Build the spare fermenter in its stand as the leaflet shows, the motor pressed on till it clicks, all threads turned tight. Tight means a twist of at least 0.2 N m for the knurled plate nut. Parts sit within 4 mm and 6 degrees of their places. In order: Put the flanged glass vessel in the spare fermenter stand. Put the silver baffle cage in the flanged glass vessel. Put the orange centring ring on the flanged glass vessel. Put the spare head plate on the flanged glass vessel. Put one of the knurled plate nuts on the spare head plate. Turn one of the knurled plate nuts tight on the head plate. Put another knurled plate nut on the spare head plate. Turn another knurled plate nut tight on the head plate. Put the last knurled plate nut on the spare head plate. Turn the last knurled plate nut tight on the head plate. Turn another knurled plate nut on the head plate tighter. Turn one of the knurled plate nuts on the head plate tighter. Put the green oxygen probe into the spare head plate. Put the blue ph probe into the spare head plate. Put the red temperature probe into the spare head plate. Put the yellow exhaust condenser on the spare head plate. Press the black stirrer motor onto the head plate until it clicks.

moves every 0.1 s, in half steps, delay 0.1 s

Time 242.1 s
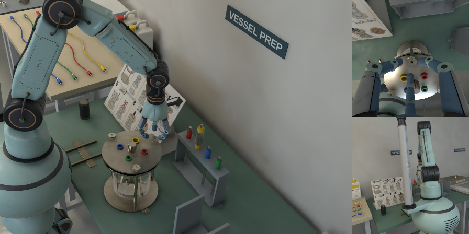C541 R496752520498600500500499400038t500473647i524513647m476513646e431634514

R500490500500476500500
hold
hold
hold
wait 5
R499500502 B500499500
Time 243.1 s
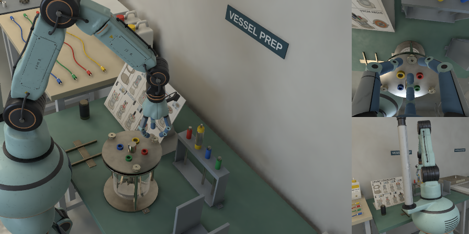C541 R496751520498600500515500401038t500473647i524513647m476513646e430634514

R498500506 B499498500
R497500508 B499496500
R497500509 B499495500
R496500511 B499494500
R495500515 B498493500
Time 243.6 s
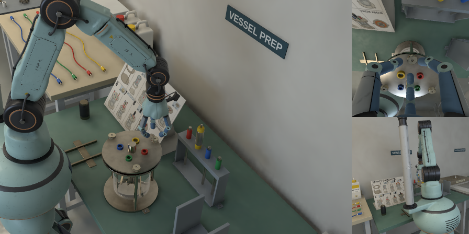C541 R496751520499600499514500401038t500473647i524513647m476513646e430633513

R494500517 B498492500
R494500517 B498490501
R493500519 B497489501
R493500521 B497489500
R492500523 B497488500
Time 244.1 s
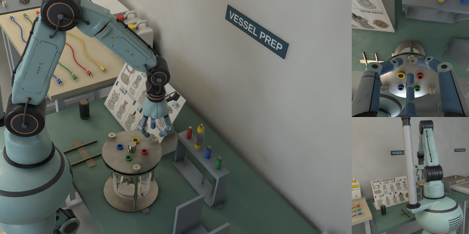C541 R496751520499600499515499401038t500473647i524513647m476513646e430633510

R491500526 B497487500
R491500526 B497487501
R491500526 B497486501
R489500530 B496485500
R489500530 B496484500
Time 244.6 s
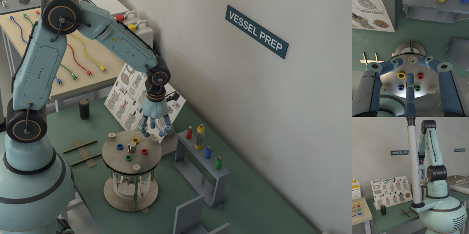C541 R496751520499600499515499401038t500473647i524513647m476513646e432633505

R490500528 B496484500
R489500530 B496484501
R489500532 B496484501
R489500532502500501500 B497484500
R489500530 B497484500
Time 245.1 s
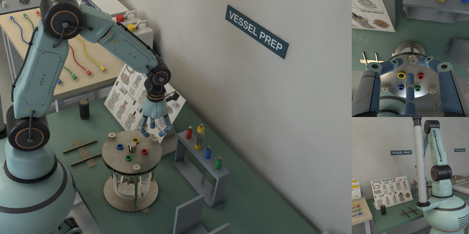C541 R496751520499600499515499401038t500473647i524513647m476513646e434633498

R491500531 B496484501
R489500530 B496484501
R488500530 B496485500
R489500530 B496485500
R490500528 B497485500
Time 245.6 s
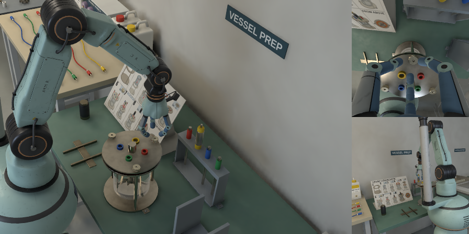C541 R496751520499600499515500401038t500473647i524513647m476513646e436633492

R490500528 B497486501
R491500526 B497487501
R491500525 B497487500
R492500523 B497488500
R493500521 B497489500
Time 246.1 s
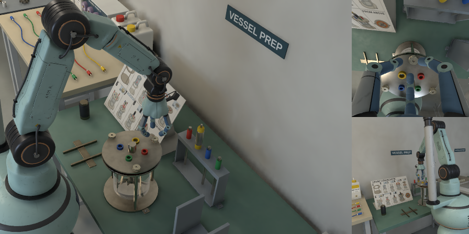C541 R496751520499600499515499401038t500473647i524513647m476513646e438633487

R493500521 B497490500
R493500519 B498491500
R495500515 B498492501
R497500514 B498493501
R496500511 B499494500
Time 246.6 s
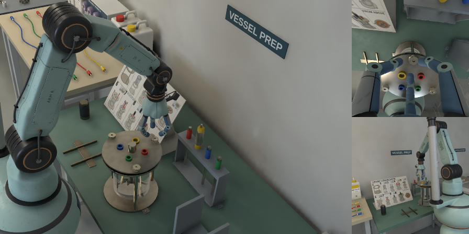C541 R496751520499600499515499401038t500473647i524513647m476513646e440634483

R495500509 B499495500
R497500508 B499497500
R499500504 B500498500
hold
hold
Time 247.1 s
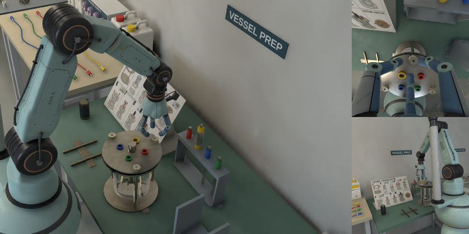C541 R496751520499600499516499401038t500473647i524513647m476513646e441634482

hold
hold
R500478500500496500500t500502499i498499499m502499499
R498456499500488500500t500506498i492496497m508496497
R494448500500452500500t500503499i496498499m504498499
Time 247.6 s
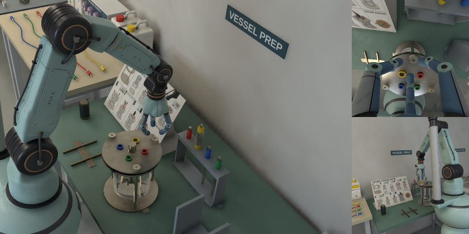C541 R496747520499600499518500402037t500474646i523513646m477513646e440633481

R487452500500416500500t500507498i491495497m509495497
R479462499500398500500t500497502i504502502m496502502
R473474499498394499500
R468484501498392499500
R466492501500392500500t500498500
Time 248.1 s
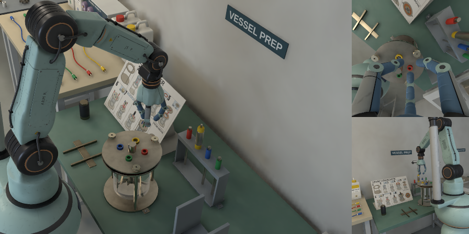C541 R491737520499600499585500447033t500475647i521512646m479512646e432630477

R468500500499394502500
R470502500499394502500
R470506500500394500500
R470506500500392500500
R470506500500394500500
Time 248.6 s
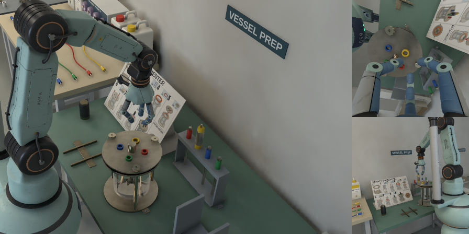C541 R482737519499600499589501545036t500474646i523513647m478513647e427629474

R470506500500394500500
R470506500500394500500
R472506501500394500500
R473506499500394500500
R471508498499392502500
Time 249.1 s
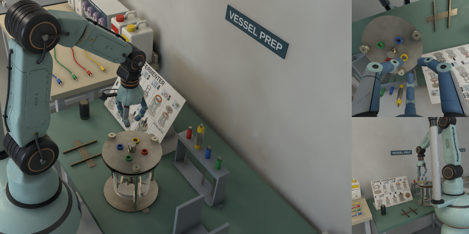C541 R474739519499600499509501600036t500474646i523513647m478513647e423628471

R470508500500392500500
R472510501500392500500
R470512500500394500500
R470516500500392500500
R472520501500394500500
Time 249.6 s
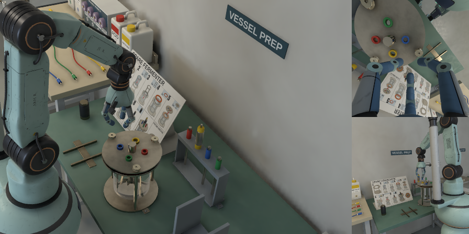C541 R466742519498600499419500559036t500474646i523513647m478513647e420627469

R477524500500394500500
R478532501500394500500
R483538500502396501500
R489542500502416501500
R496542501500440500500
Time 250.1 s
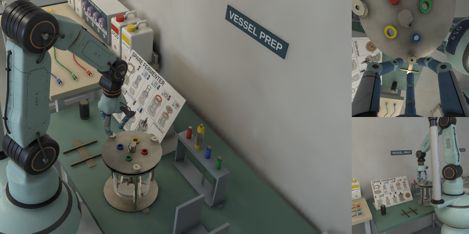C541 R460750519498600499406498465036t500474646i523513647m478513647e421628471

R498540499500466500500
R500534500
R500518500
R500504500
hold
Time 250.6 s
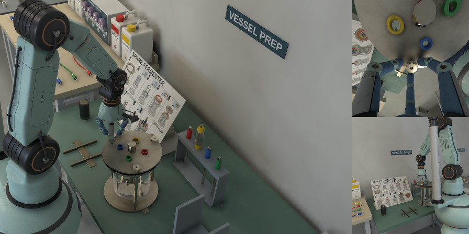C541 R460758519498600498416498446036t500474646i523513647m478513647e426629477

hold
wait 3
R499500497t500505500i495498500m504498500
R497500497
Ri495497500m504498500
R499500497500508500500t500505500i495497500m504497500
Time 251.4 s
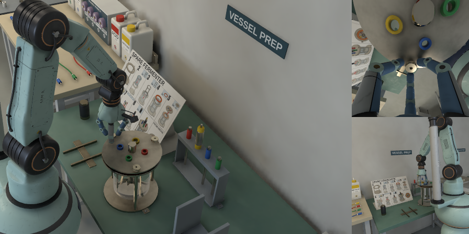C541 R460758519498600499416498446030t500477646i520512647m480512647e426629476

R501500498500548500500i495497500m504497500
R500500500500590500500t500505500i495497500m504497500
R499500502498610499500t500499500i499500499m505498500
R500502500497614501500t500503499i495498498m503499499
R500502500499616502500t500507497i490495495m507496496
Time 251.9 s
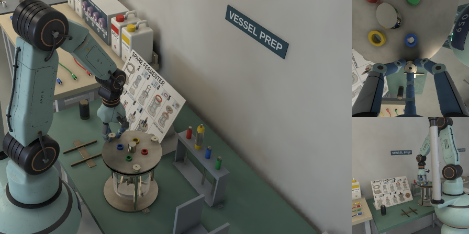C541 R460758518499600498400499500022t500481647i517509648m484509647e426629476

R500500500500614500500t500512495i485493493m511492493
R500500500500614500500t500512494i484492491m513491492
R498500499500616500500i485492492
R500500500498614499500m513492493
R500500500497612501500t500511495
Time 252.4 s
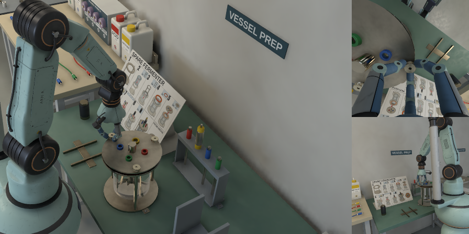C541 R460759518498600499455500589020t500482646i515508646m485508646e426629476

R500498500499614502500
R498498499500616500500
R498500499500614500500
R498500499500612500500
R498498499500616500500
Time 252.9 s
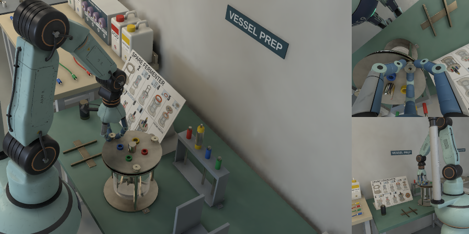C541 R460759518498600499557502582020t500482646i515509646m484509646e426629476

R498498499499616502500
R498498499499614502500
R497498501498616499500
R497498501498614499500
R498498499500614500500
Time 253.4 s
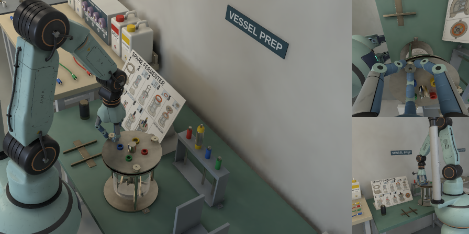C541 R460759518498600498599501487020t500482646i515509647m484509647e426629476

R498498499500614500500
R497498501500614500500
R497498501500616500500
R497498501500614500500m513490492
R497498501499614502500
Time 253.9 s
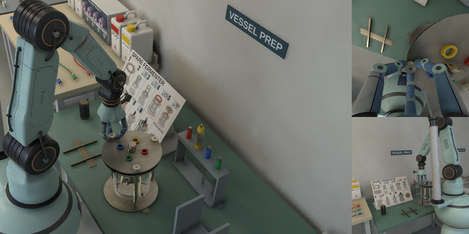C541 R460759518499600498535499406020t500482646i515509647m485509647e426629476

R497498501499604502500
R499498502500568500500
hold
R497498501500504500500
hold
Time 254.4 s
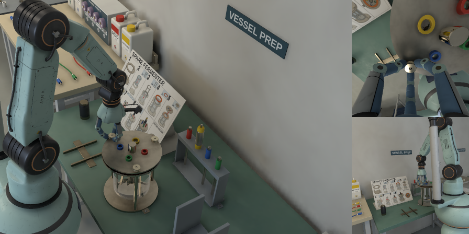C541 R460759518498600498463498407020t500482646i516508647m485509646e426629476

hold
Rt500508497i489494495m509493495
Rt500503499i496498498m503497498
Rt500499500i501500500m499501500
R499500502t500497500i503502500m497502500
Rt500495500i504502500m496503500
Rt500491499i508505499m492504500
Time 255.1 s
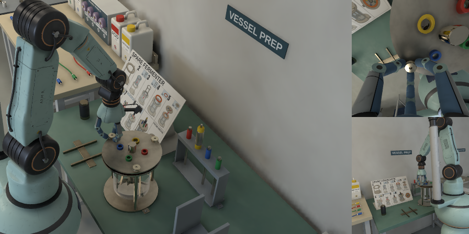C541 R459759518498600498463498407025t500480647i518510647m484510646e426629476

Rt500494500i508505499
Ri504503500
R500500500500492500500
R501500498500452500500i499500500
R499500497500408500500
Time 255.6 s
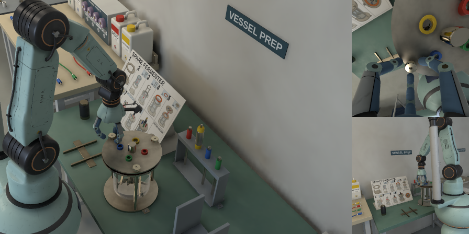C541 R460759519498600498465498406040t500473647i525514647m476514646e426629476

R499500497502388501500
R498498499502386501500
R501498498501388498500
R501500498501394498500
R500500500500432500500
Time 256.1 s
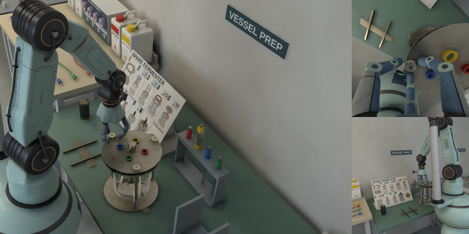C541 R459758518499600498567500426040t500473647i524514646m476514646e426629476

R500500500
R500500500500496500500
hold
hold
Rt500505500i496498500m504498500
hold
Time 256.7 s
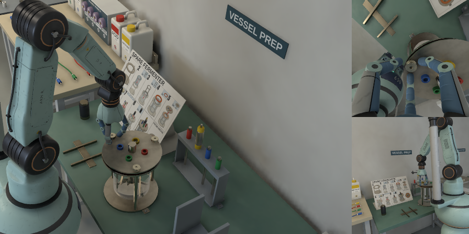C541 R459758518499600498580500440039t500473647i524514646m476514646e426629476

Rt500505500m504498500
Rt500505500i496498500m504498500
Rt500505500i496498500m504498500
Rt500505500i496498500m504497500
Rt500505500i496498500m504497500
